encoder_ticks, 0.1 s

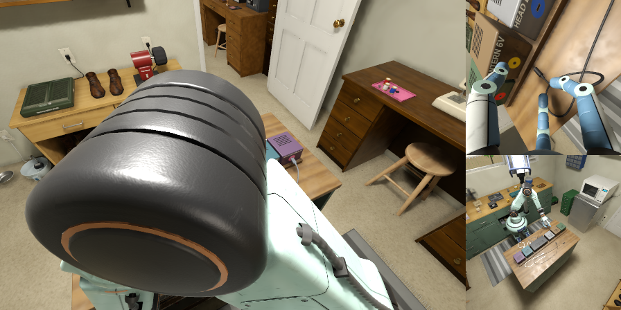R joints -59 27 134 -103 42 -27, 323 303 915, 66 0 -75, -75 -2 -66, 58, tips 0 -70 151, 18 11 147, -18 10 147. Torso joints 278. Base. Camera 43 176 1527, 60 -28 -75, -43 -90 0
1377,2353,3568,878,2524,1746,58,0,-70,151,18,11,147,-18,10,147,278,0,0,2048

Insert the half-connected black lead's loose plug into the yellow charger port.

1377,2353,3568,878,2524,1746,35,0,-29,150,18,10,147,-17,10,146,278,0,0,2048
